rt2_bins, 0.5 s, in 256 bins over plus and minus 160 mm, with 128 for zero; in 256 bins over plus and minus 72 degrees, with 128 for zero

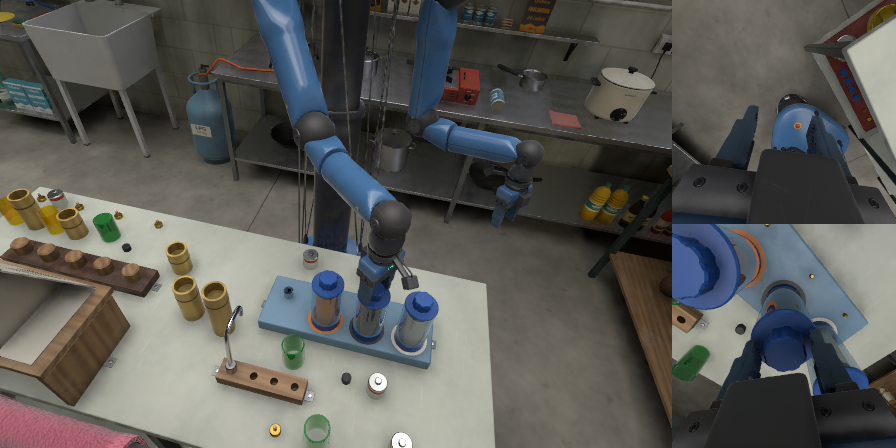R 607 -3 210, 0 0 -100, -58 82 0, 56. L 341 451 151, 8 3 -100, 43 -90 0, 56. Base. Camera 1099 -192 925, -70 12 -70, 12 99 6

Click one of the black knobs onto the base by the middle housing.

0 128 126 145 128 128 128 141 128 128 128 128 128 128 104 128 128 128
